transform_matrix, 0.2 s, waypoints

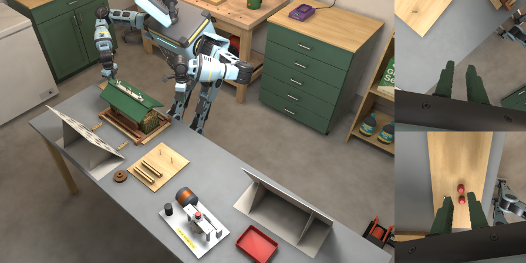R 388 -330 63, 0 0 -100, -96 -29 0, 24. L 402 368 316, 0 0 -100, -84 -54 0, 20. Base. Camera 1304 1346 1440, -50 -49 -72, -68 73 -3
right matrix: 0.287 -0.958 0.001 0.388 -0.958 -0.287 0.003 -0.330 -0.002 -0.002 -1.000 0.063; gripper: 0.024
left matrix: 0.540 -0.842 0.003 0.402 -0.842 -0.540 0.004 0.368 -0.002 -0.005 -1.000 0.316; gripper: 0.020
base: 0.000 0.000 0.000

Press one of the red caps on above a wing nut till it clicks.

right matrix: 0.277 -0.961 0.003 0.387 -0.961 -0.277 -0.004 -0.335 0.005 -0.001 -1.000 0.057
left matrix: 0.540 -0.841 0.003 0.403 -0.841 -0.540 0.004 0.368 -0.002 -0.005 -1.000 0.316
